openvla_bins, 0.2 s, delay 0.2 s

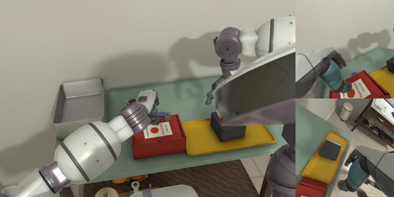R 265 23 1026, -43 76 49, 90 36 24, 38, tips 21 18 153, 22 98 155, 8 54 93. L 30 53 1092, 27 44 86, 7 88 -47, 61, tips 22 -17 153, 30 -98 154, 6 -99 155. Base. Camera 883, -7 -80 -60

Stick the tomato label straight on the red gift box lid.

128 128 128 128 128 128 82 128 128 128 128 128 128 128 128 128 106 125 108 128 128 128 131 128 128 128 128 128 128 128 128 128 128 128 128
